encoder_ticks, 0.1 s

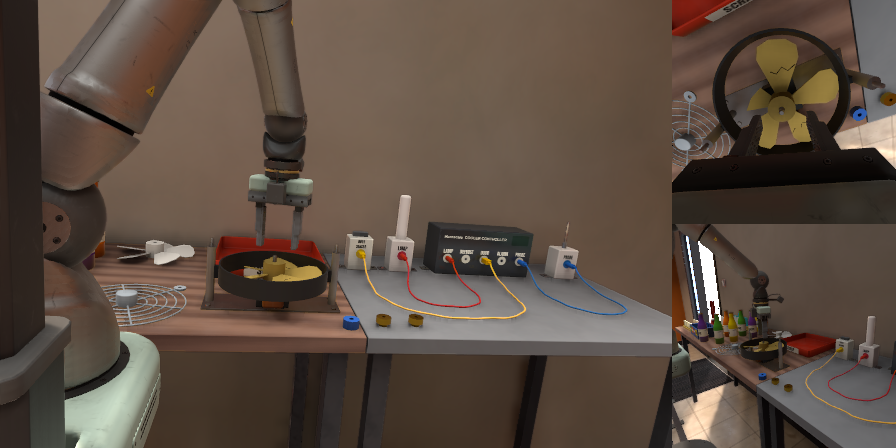R joints 69 24 41 115 -21 49 0, 402 -258 927, -1 0 -100, -29 -96 0, 56. Torso joints 475. Base. Camera -460 -207 1130, 97 -18 -18, -17 -98 9
2839,2318,2515,3354,1811,2605,2051,56,475,0,0,2048

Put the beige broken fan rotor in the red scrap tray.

2808,2344,2482,3371,1792,2557,2116,56,475,0,0,2048
